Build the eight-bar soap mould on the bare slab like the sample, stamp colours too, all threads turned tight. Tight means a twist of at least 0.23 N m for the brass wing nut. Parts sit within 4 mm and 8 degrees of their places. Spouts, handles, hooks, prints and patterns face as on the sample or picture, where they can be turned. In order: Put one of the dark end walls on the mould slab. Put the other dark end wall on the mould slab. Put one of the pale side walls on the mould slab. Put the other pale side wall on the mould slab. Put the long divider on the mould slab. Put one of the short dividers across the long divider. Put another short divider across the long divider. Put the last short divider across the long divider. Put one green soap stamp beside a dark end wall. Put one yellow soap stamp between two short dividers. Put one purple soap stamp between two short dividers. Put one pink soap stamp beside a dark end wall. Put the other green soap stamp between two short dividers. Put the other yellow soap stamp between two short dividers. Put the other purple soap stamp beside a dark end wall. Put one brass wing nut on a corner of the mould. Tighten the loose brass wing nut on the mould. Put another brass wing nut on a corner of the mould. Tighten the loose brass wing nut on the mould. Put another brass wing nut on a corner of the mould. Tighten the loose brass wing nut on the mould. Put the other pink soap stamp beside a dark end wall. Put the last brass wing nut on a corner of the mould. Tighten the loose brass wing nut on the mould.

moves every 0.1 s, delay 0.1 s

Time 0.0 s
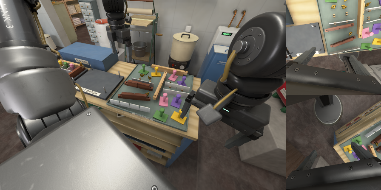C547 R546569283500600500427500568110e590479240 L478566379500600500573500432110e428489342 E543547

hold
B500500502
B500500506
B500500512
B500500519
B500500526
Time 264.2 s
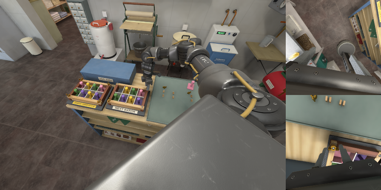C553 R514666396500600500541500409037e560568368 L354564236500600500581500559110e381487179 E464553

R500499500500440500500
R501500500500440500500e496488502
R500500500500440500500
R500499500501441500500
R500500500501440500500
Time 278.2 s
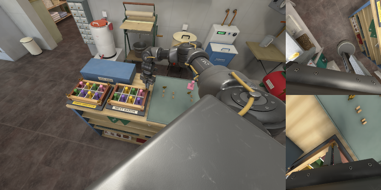C553 R514666396500600500568500427004e561573366 L354564235500600500581500559110e381487179 E464553

R499499499499559500500
R499499499499560500500e500506498
R499499499500561501500e501501500
R499499499500561501500
R499499499500560501500e501498501
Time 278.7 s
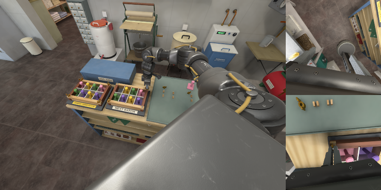C553 R514666396500600500481500402004e561576365 L354564235500600500581500559110e381487179 E464553

R499499500500559501500
R499499500500560501500e500498501
R499499500500560500500
R499499500500561500500
R499499500500547501500
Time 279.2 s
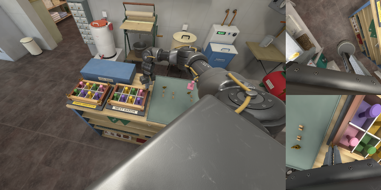C553 R514667396500600500403500476004e561577365 L354565235500600500581500559110e381487179 E464553

R500499500500526501500
hold
hold
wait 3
R500499500500500500533
hold
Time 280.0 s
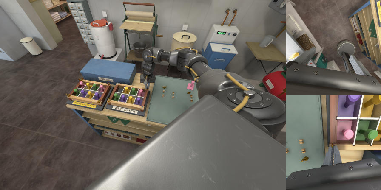C553 R514667396500600500400500499004e562578365 L354565235500600500581500559110e381487179 E464553

hold
hold
hold
hold
R500500500500487500500
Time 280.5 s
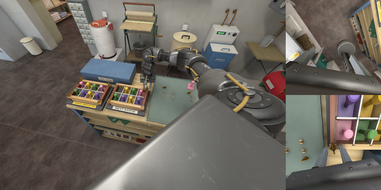C553 R514666396499600500400499499037e562578365 L354565235500600500581500559110e381487179 E464553

R500500500500465500500e499492503
R500500500500448500500
R500500500500442500500
R500500500500440500500
R500500500500440500500
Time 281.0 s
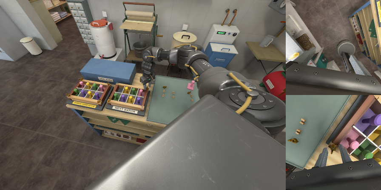C553 R514666396500600499425499434037e561575366 L354564235500600500581500559110e381487179 E464553

R500500500501440500500e498488503
R500499500501440500500
R500499500500439500500
R500500499500440500500
R500500500500440500500
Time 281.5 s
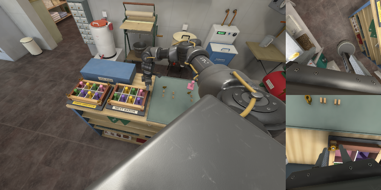C553 R514666396500600500520500402037e560570367 L354564236500600500581500559110e381487179 E464553

R501500500500440500500
R500500500500440500500e495488502
R500500500501440500500
R500499500501440501500
R500500500500441500500
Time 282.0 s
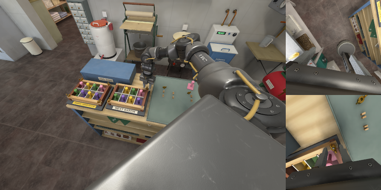C553 R514667396500600500597500478037e558564368 L354565235500600500581500559110e381487179 E464553

R500500500500439500500
R500500500500439500500e492487502
R500500500500439500500
R500499500500440500500
R500499500501440500500e498496501
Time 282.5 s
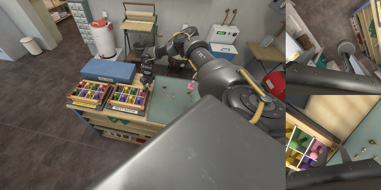C553 R514666396500600500567500574037e554558369 L354564235500600500581500559110e381487179 E464553

R500500499501441500500e502501500
R501501500500441500500e503503499
R501500500500440500500
R500500500500440500500e499499500
R499500500500439500500
